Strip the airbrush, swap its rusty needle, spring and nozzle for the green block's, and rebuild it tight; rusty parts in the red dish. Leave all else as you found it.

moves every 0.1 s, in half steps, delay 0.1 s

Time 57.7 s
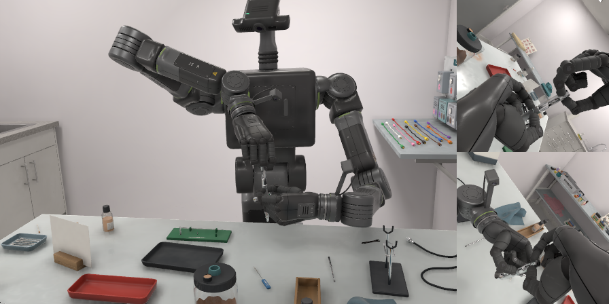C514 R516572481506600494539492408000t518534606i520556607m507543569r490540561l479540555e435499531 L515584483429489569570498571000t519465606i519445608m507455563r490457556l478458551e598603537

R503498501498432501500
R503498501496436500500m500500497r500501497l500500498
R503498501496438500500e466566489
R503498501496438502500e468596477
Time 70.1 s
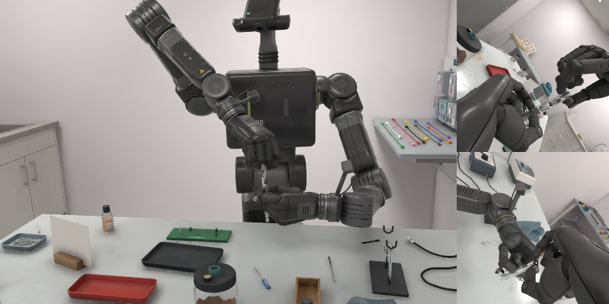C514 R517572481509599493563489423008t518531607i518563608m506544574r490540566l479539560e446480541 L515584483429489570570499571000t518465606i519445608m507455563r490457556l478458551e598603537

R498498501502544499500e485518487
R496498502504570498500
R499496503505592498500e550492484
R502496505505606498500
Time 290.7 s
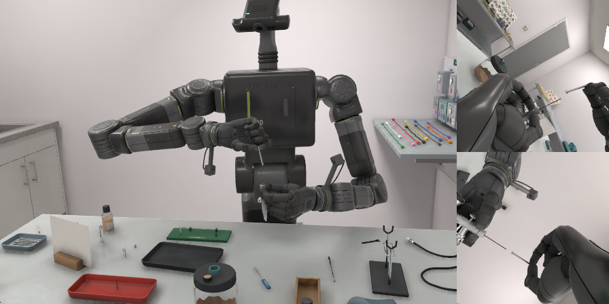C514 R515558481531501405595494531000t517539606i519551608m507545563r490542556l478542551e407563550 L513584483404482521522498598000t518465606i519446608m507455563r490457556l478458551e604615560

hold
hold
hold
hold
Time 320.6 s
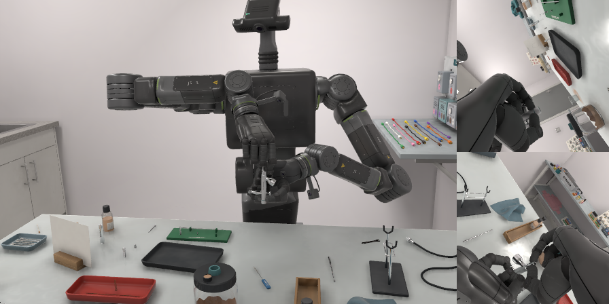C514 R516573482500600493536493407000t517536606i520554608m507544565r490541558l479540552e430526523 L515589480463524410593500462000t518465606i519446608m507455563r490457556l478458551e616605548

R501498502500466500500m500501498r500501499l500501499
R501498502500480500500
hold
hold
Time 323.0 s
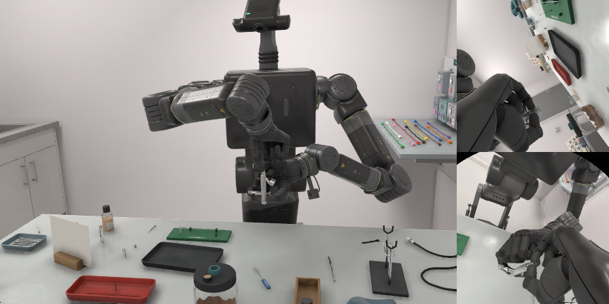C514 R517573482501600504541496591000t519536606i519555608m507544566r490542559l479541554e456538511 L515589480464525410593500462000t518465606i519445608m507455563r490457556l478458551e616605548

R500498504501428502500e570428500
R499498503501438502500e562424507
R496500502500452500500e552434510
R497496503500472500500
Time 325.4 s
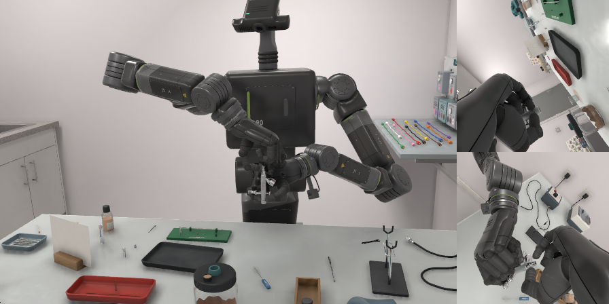C514 R517573482504600498599496485007t518531606i518563607m507544573r490542565l478540558e429514527 L515589481463524410593500462000t518465606i519446608m507455563r490457556l478458551e616605548

R501498502497572499500l501499501e546380543
R503498503497564499500r500499501
R502496504499554498500
R499496503499542498500e596410538
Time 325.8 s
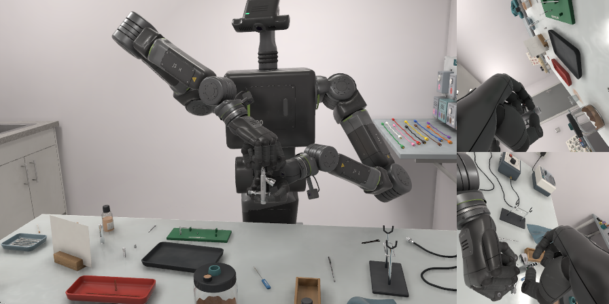C514 R517573482503600494579494439007t518531606i518563607m507544573r490540566l479539559e438490536 L515589480463524410593500462000t518465606i519446608m507455563r490457556l478458551e616605548

R499498503500536500500e568448525
R499498503500534500500e539474513
R498498501500534500500
R498498501499532498500e490510491
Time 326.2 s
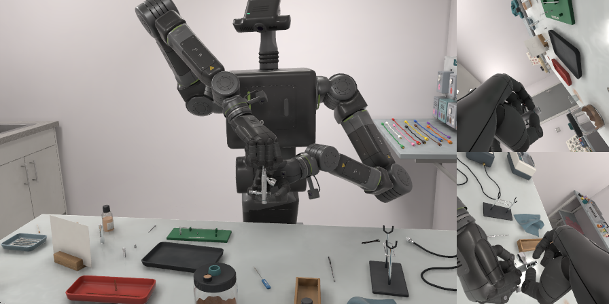C514 R516573482502600494561494421007t518531606i518563607m507544574r490540566l479539559e452478542 L515589481463524410593500462000t518465606i519446608m507455563r490457556l478458551e616605548

R499500503499544498500e480522480
R498498501499570498500e497524473
R500496500499590498500e517530460
R502498504497602499500e539536450
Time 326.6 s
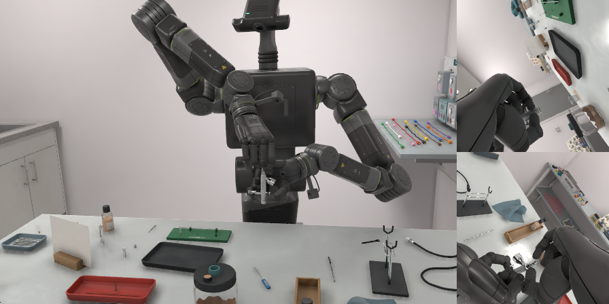C514 R516573482500600493525493404007t518531606i518563607m507544573r490540566l479539559e450480539 L515589480463524410593500462000t518465606i519446608m507455563r490457556l478458551e616605548

R502498504497600499500e554536450
R502500505499584498500e551538453
R502498505499562498500e536534462
R498500505500532500500
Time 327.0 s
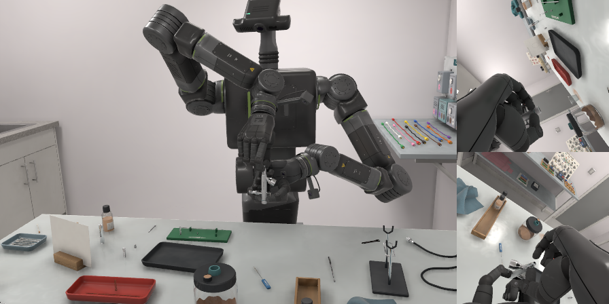C514 R516573482497600492463492408007t518531606i518563607m507544574r490540566l479539559e459488529 L515589480463524410593500462000t518465606i519446608m507455563r490457556l478458551e616605548

R497500503501510502500
hold
hold
Rt500501500e496508495
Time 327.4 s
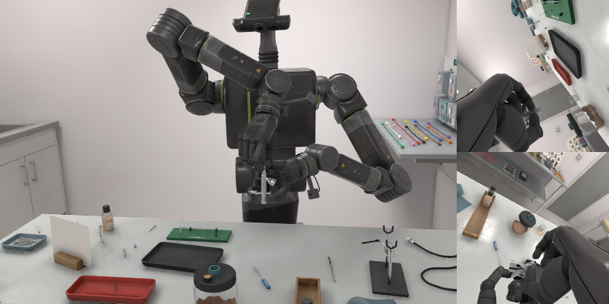C514 R516573482496600493455492411007t518531606i518563607m507544574r490540566l479539559e462490526 L515589480463524410593500462000t518465606i519446608m507455563r490457556l478458551e616605548

R498498501501500502500t500505500i501496500e494512492
R498498501e497510493
Ri501496500e498506496
R499498503498498501500i500496500
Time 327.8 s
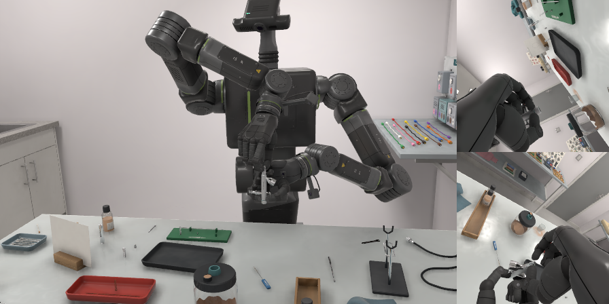C514 R516573482495600493455492411002t518535606i519560607m507544574r490540566l479539559e461492525 L515589480463524410593500462000t518465606i519446608m507455563r490457556l478458551e616605548

R499498503498496501500i500496500e489510496
R499496503500494500500t499501500i500496500e487510495
R499498503500490500500t499502500i500496500
R498498501500478500500t500499500i500499500
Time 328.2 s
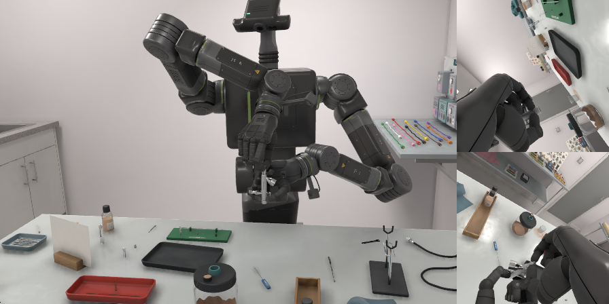C514 R516572482495600493458491410000t518536606i519556608m507544574r490540566l479539559e459493524 L515589480463524410593500462000t518465606i519446608m507455563r490457556l478458551e616605548

R499500503502466499500t501501499i501498499m500500499r500500498l500500499
R498498501503448501500t501501498m500500497r500500497l500500497
R500498500503434501500t500503499i500498499e433512517
R498498501501428502500i500498499m500500497r500500497l501501497
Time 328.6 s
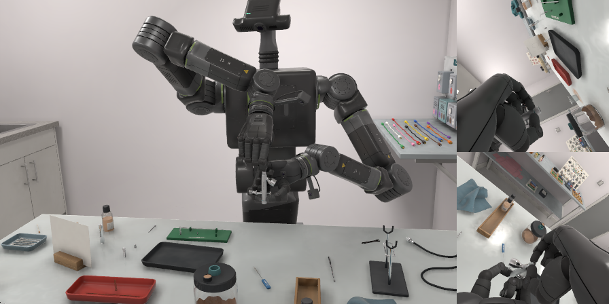C514 R516573482496600493486492401000t518536606i519555608m507544572r490540564l478539557e452495526 L515589480463524410593500462000t518465606i519446608m507455563r490457556l478458551e616605548

R499498503500428500500m500500497
R501498502502428499500m500500497r500501498l500501498e431524522
R500498500503426501500r500501498
R500498500503428501500
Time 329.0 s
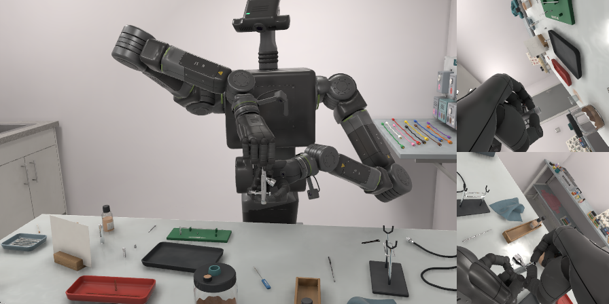C514 R516573482500600493537494407000t518536606i519555608m507544568r490541561l479540555e437499530 L515589480463524410593500462000t518465606i519446608m507455563r490457556l478458551e616605548

R501500502503428501500
R503500501501430502500
R502498499500432500500e469562490
R502498499500430500500
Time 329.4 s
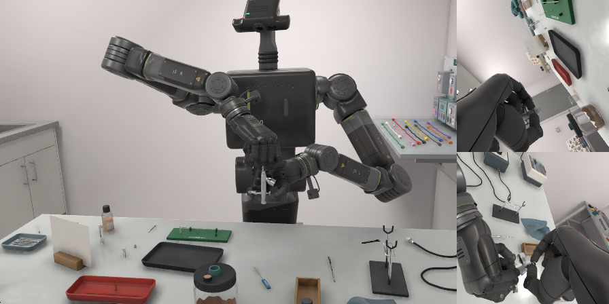C514 R517573482501600495577496437000t518536606i519555608m507544568r490541560l478540554e429505532 L515589480463524410593500462000t518465606i519446608m507455563r490457556l478458551e616605548

R501500502503428501500
R502500504501426502500
R503500503501426502500
R503498503501426502500
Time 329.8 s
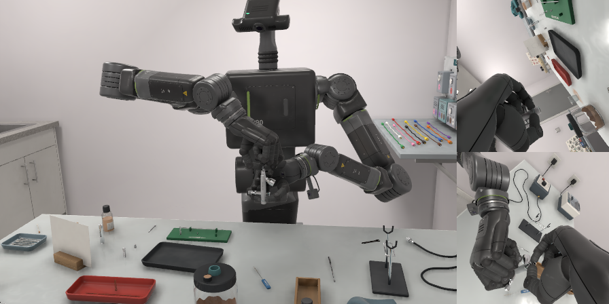C514 R517573482503600497598496482000t518536606i519555608m507544568r490541560l478540554e426520527 L515589480463524410593500462000t518465606i519446608m507455563r490457556l478458551e616605548

R503498503503424501500e545538463
R502498504503426501500
R502498504501426502500
R502498504501428502500e564510467
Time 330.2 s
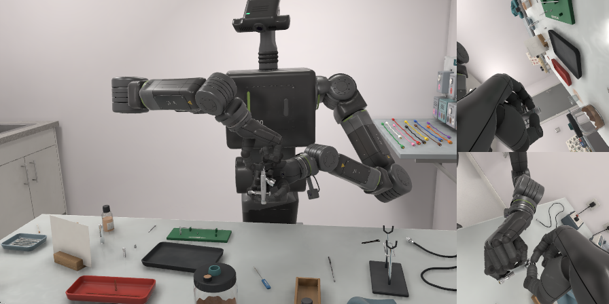C514 R517572482503600501594497534000t518536606i519555608m507544568r490541560l478540554e434528520 L515589480463524410593500462000t518465606i519446608m507455563r490457556l478458551e616605548

R502500504501428502500
R502500504501426502500
R502500504501426502500e577494477
R502498504502426504500
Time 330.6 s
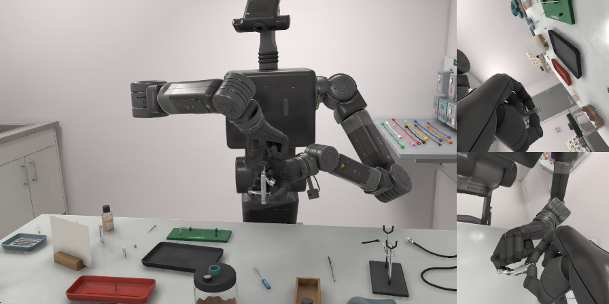C514 R517573482502600503564497577000t518536606i519555608m507544568r490541560l478540554e448531514 L515589480463524410593500462000t518465606i519446608m507455563r490457556l478458551e616605548

R500498504502428504500
R500498504503428501500e574492489
R500500504501428502500e571466497
R500498504501436502500e565448504
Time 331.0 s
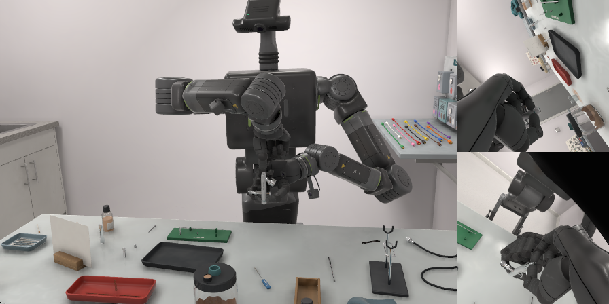C514 R517573483499600505517496598000t518536606i519555608m507544568r490541560l478540554e464529510 L515589480463524410593500462000t518465606i519446608m507455563r490457556l478458551e616605548

R498498505501448502500e557440510
R497498503501470502500
hold
hold
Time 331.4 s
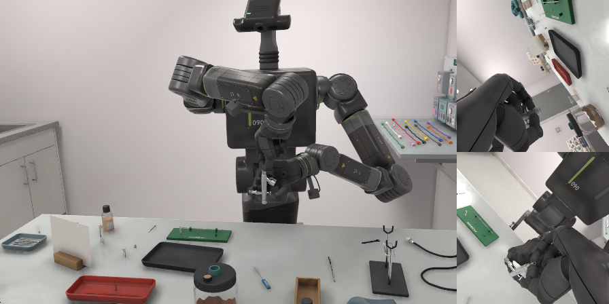C514 R517572483496600504487495599000t518536606i519555608m507544568r490541560l478540554e474519511 L515589481463524410593500462000t518465606i519446608m507455563r490457556l478458551e616605548

hold
hold
R499500503
hold
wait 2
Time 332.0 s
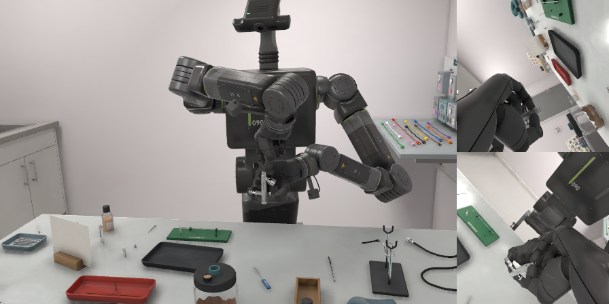C514 R517573483496600504487495599000t518536606i519555608m507544568r490541560l478540554e475519511 L515589480463524410593500462000t518465606i519446608m507455563r490457556l478458551e616605548

R496500502499502498500
R497500503499506498500t500501500i500499500
R499500503499518498500t500499500i500501500e489496500
R499500503499534498500t500498500i500502500
R498500501497556499500t500497500i500503500
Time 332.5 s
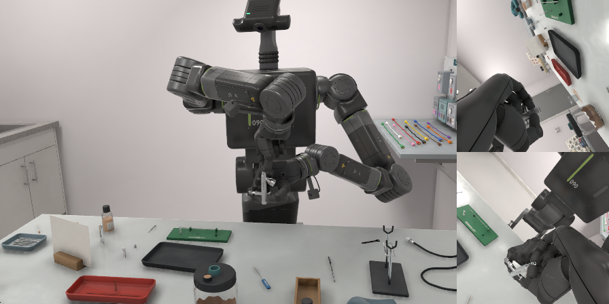C514 R517573483497600504492496600000t517536606i519555608m507544568r490541560l478540554e473519511 L515589480463524410593500462000t518465606i519446608m507455563r490457556l478458551e616605548

R498500501497576499500t500497500i499503500e427510504
R498498501498594496500t500495500i499506500m500500502r500500502l500500501e399520510
R496496502498602496500t500497500m500500504l501499503e384526519
R496496500497606497500m500500502r500501503l501499504
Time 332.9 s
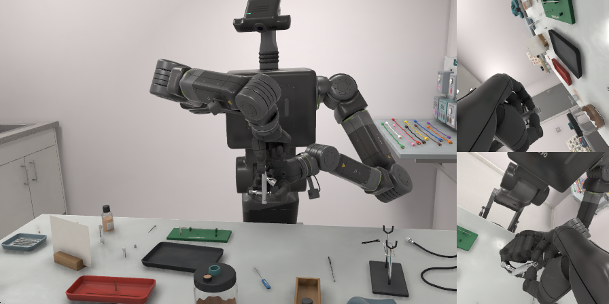C514 R517573482499600503542497591004t517532606i518559608m507544568r490541560l478540554e459520512 L515589480463524410593500462000t518465606i519446608m507455563r490457556l478458551e616605548

R498496501497608497500m499500504r500500502l501499503
R498496501496608495500r500500502l500500502e399472554
R499496503496606495500r500500502
R499496503497604497500m500500502r500500502l500500501e440440557
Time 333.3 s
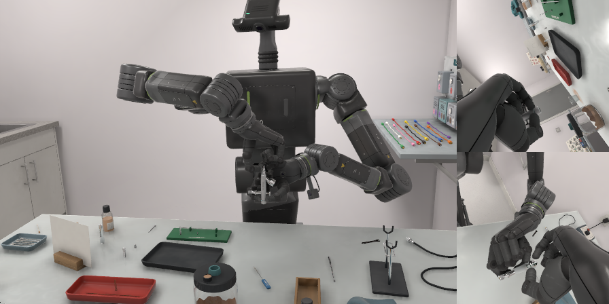C514 R517573482502600500593498537007t517531606i518563608m506544573r490541564l479539558e437520520 L515589480463524410593500462000t518465606i519446608m507455563r490457556l478458551e616605548

R499496503497600497500
R501496502497590497500r500499501e503396551
R503498503497580497500
R503498503498572496500e595354552
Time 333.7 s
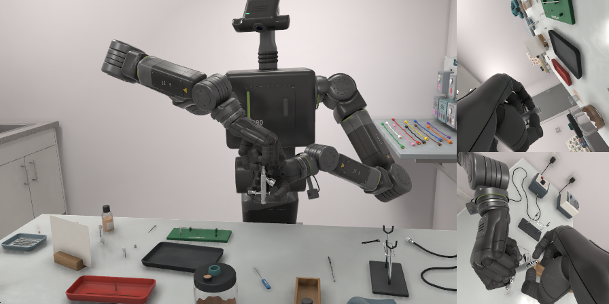C514 R516573482503600496594496468008t517531606i518563608m506543574r490541566l479539559e430504531 L515589480463524410593500462000t518465606i519446608m507455563r490457556l478458551e616605548

R502496504499558498500
R498494501500542500500e589418537
R498498501500532500500e548464518
R498500501499528498500e524484509
